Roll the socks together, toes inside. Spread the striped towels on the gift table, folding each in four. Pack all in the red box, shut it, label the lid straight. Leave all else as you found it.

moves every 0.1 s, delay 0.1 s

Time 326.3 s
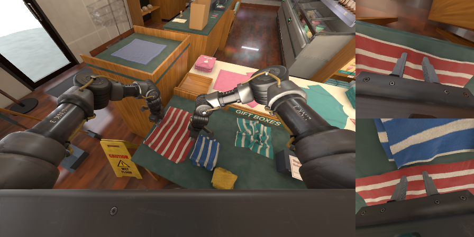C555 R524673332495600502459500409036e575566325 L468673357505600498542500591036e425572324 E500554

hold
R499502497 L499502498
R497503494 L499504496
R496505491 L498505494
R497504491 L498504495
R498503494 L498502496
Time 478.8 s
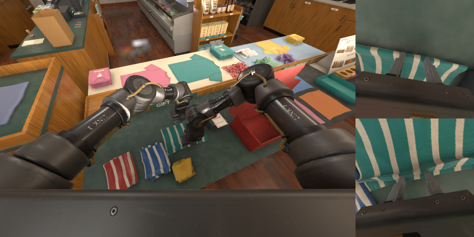C555 R515673320495599513594500533046e564566326 L503672358500600500594500534044e465572319 E500554

hold
hold
R500503500 L500503500
R500506500 L500506500
R500508500 L500508499
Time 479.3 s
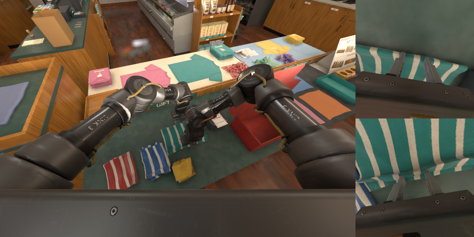C555 R515673320495599513594500534046e564566326 L503673358500600500594500534044e465572319 E500554

R500507500 L500508499e502511496
R500507499 L500507500
R500507499 L500507500
R501506500 L500505500
hold
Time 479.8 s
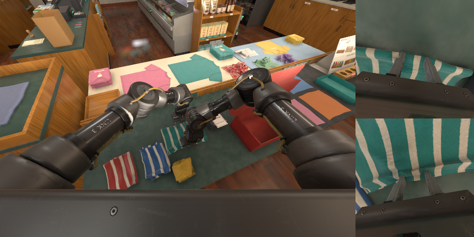C555 R515676320495599513594500534046e564569326 L503677358500600500594500534044e467576318 E500554

R500503501
hold
hold
R500503501500500500494 L500501501500500500494
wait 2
R500503500499500500494 L500501500500500500494
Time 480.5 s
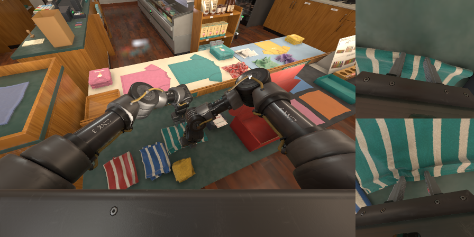C555 R515676320495599514594500534040e564569326 L503677358500600500594500534038e467577318 E500554

hold
R500503500500500500494 L500501500500500500494
hold
R500503500500500500494 L500501501500500500494
hold
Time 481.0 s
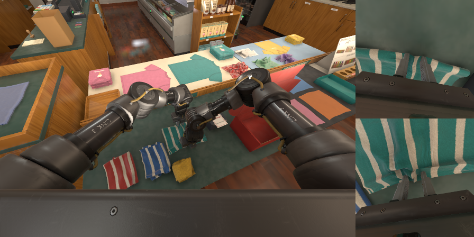C555 R515676320496599514594500534029e564569326 L503677358500600500594500534026e467576318 E500554

R501503500499500500494 L499502501500500500494
hold
R500503500499500500494 L499501500500500500495
hold
R500503500500500500496 L500502500499500500497
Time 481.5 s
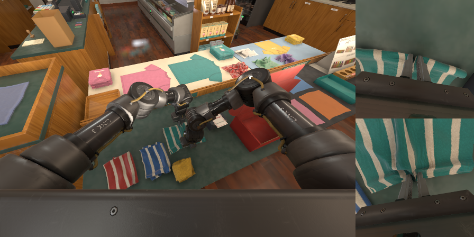C555 R515676320495599513594500534013e564569326 L503677358500600500594500534011e467576318 E500554

hold
R501503500500500500497 L500502500500500500497
hold
L499502501
R500503501499500500497
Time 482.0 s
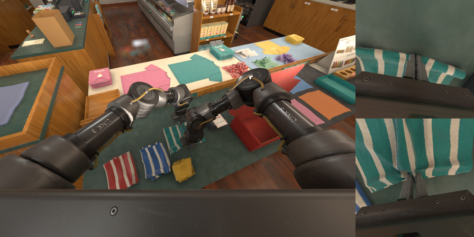C555 R515676320495599514594500534009e565569326 L503676358500600500594500534003e467576318 E500554

hold
hold
hold
R500503501500500500497
R501501501 L500500501
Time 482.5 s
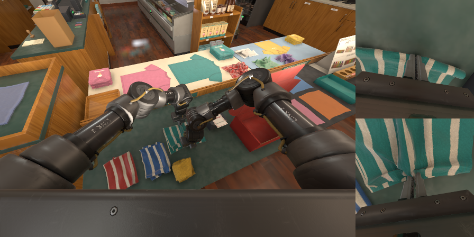C555 R515676320495599513594500534006e565569326 L503676358500600500594500534003e467576318 E500554

R501496501500500499500 L500495501
R501490501 L500489501501500500500
R500483500 L500484500501500500492
R501480499500500499500 L500480500501500499500
R501478500 L501478500
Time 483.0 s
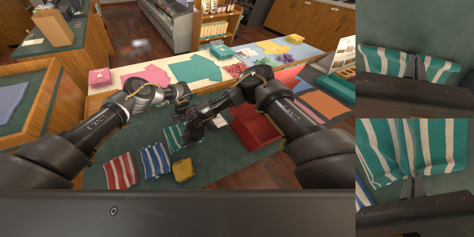C556 R515673320495599513594500534005e565566326 L503673357500600501594500534002e464573319 E500554

R501481500 L501480500501500499500
R500485501500500499500 L500486500
R501492500 L500492500
R500496500 L500496500
hold
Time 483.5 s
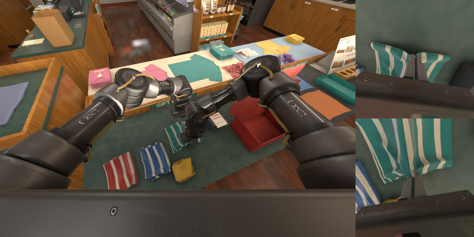C555 R516665320497599513594498534005e565559327 L503664358501600502594498534002e460567322 E500554

hold
hold
R501494500501500500500 L501494501501500499500
R502486500501500499500 L502486501502500499500
R504477501502500498500e498477502 L504477502503500498500
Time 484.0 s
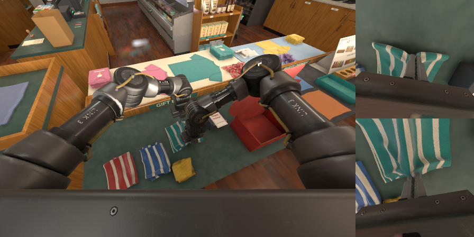C555 R516664320497599514594498534005e565559327 L504664358502600502594498534002e459566322 E500554

R506472501e499472501 L506472502503500497500
R508469502502500498500 L508469503503500496500
R510470503502500497500 L509470503503500495500
R512469505503500495500 L511469505504500493500
R514473504503500494500 L512472505505500492500
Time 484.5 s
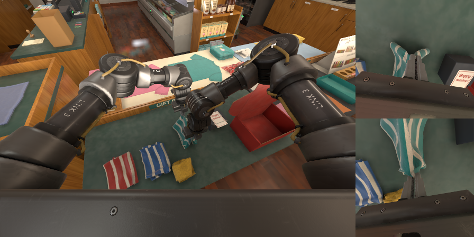C555 R520649321500598517594494534005e565546327 L507649359508599509594490534002e454557325 E500554

R511477504503500494500 L511477504504500493500
R509484503 L508484503503500495500
R505492501501500498500 L505492501501500497500
L502497501
R501500500
